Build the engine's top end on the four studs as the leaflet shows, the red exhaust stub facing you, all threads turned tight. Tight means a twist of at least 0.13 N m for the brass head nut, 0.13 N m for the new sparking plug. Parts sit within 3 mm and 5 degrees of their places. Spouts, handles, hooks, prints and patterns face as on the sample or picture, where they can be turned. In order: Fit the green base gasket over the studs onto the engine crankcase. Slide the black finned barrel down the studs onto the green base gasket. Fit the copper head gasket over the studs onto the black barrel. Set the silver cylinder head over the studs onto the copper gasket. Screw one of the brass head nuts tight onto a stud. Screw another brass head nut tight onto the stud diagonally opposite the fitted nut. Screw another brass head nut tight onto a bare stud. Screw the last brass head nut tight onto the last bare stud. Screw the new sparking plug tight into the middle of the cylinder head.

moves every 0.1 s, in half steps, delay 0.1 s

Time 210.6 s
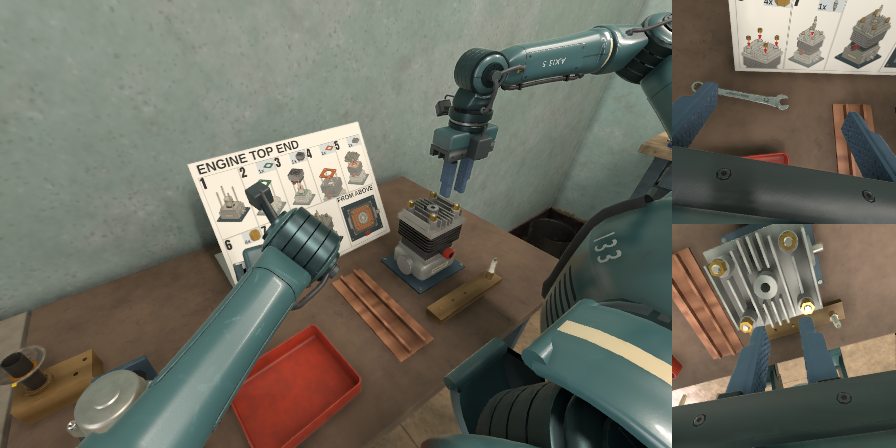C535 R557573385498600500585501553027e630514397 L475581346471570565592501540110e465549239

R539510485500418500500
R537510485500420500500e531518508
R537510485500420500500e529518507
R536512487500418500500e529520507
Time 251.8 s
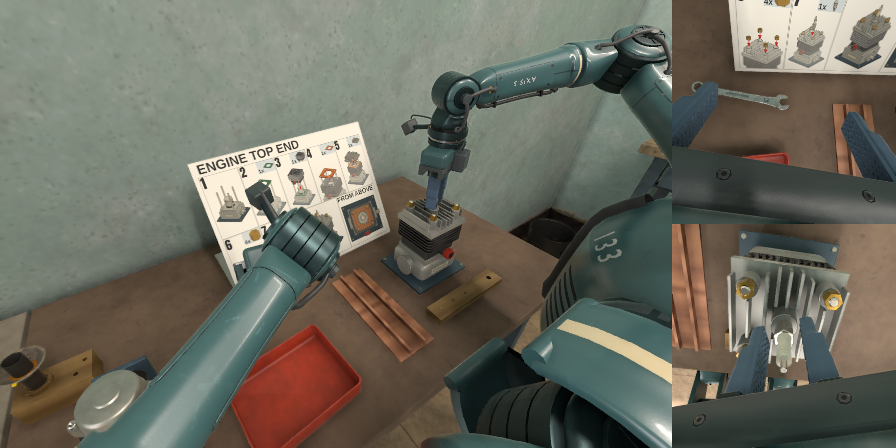C535 R550581390499600501559500581028e624517399 L475581346471570565592501540110e465549239

R500430500
R498428500
R499438498500498500500e500474484
R500456498
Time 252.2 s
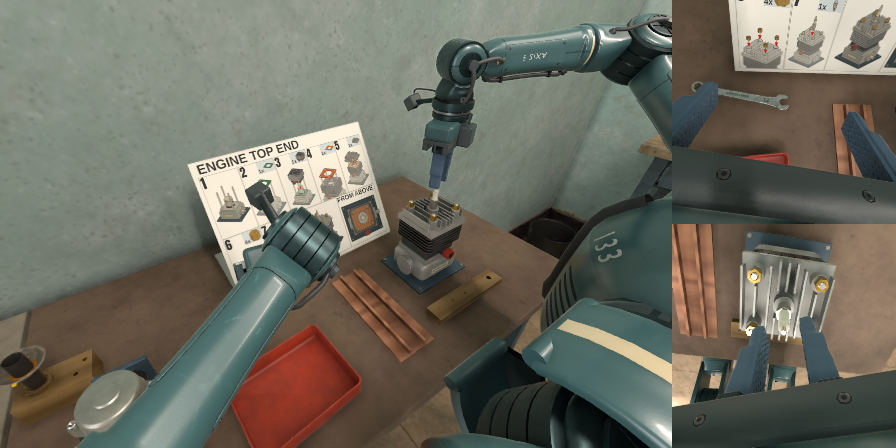C535 R550568390499600501558500581028e624513397 L475581346471570565592501540110e465549239

R500476500
hold
hold
hold
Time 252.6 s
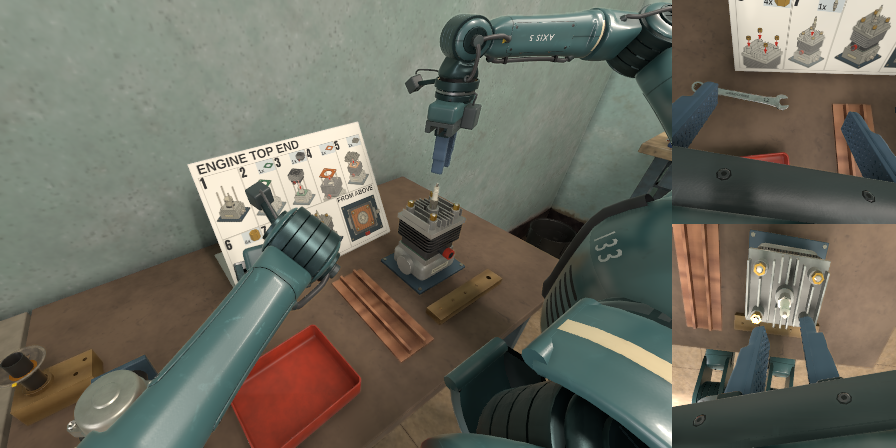C535 R550561390499600501557500582028e624510395 L475581346471570565592501540110e465549239

hold
hold
hold
hold
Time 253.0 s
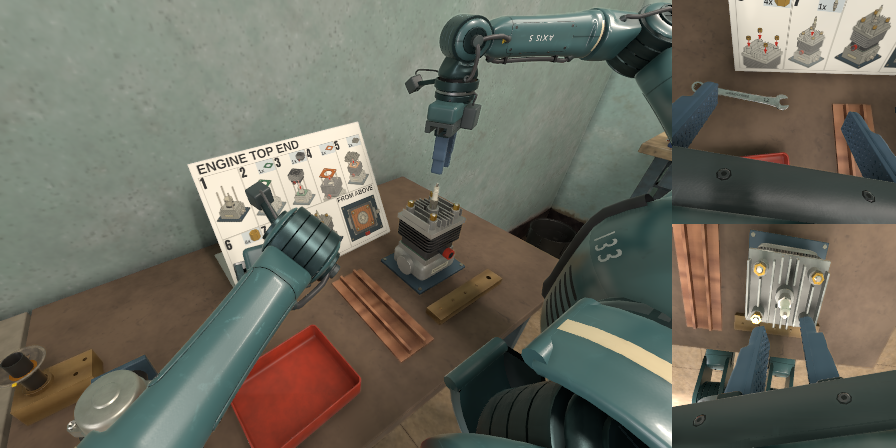C535 R549561390499600501557500582028e624510395 L475581346471570565592501540110e465549239

hold
hold
hold
hold
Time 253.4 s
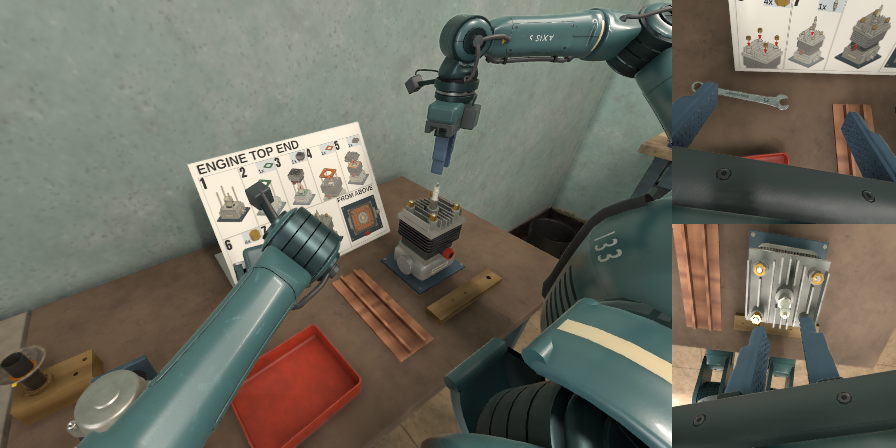C535 R549562390499600501557500582028e624510395 L475581346471570565592501540110e465549239

done
